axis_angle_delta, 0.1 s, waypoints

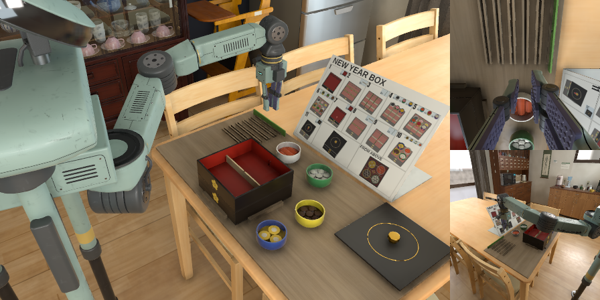R 738 346 862, -1 -2 -100, 97 23 -1, 17. Base. Camera 241 -670 1523, 25 76 -60, 94 -34 -3

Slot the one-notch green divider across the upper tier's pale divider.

position: 4.2 4.9 -0.1; rotation: 0.72 -0.60 -0.34 1.1
base: 0.0 0.0 0.0
